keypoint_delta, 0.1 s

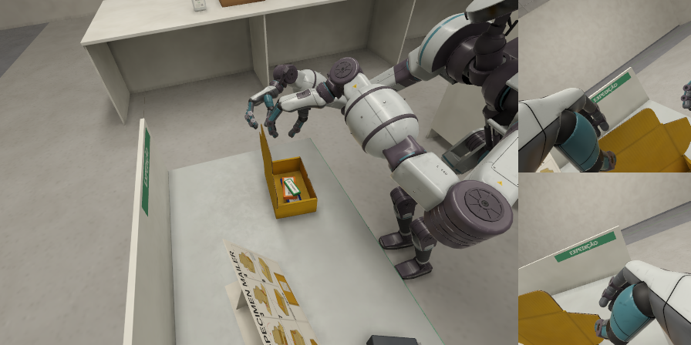R -47 680 961, 0 58 -82, -100 0 -1, 24, tips 22 36 153, 30 80 154, 6 83 154. L 35 558 739, -32 95 -3, 94 32 9, 38, tips 21 -29 154, 30 -89 155, 6 -86 155. Base. Camera 904, -6 71 70, 100 8 0

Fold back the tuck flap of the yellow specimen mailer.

R499500500501500499492500500t500497500i500503500m500499500 L465506516489497494502498489t500496500i500505500m500503500 B500500500
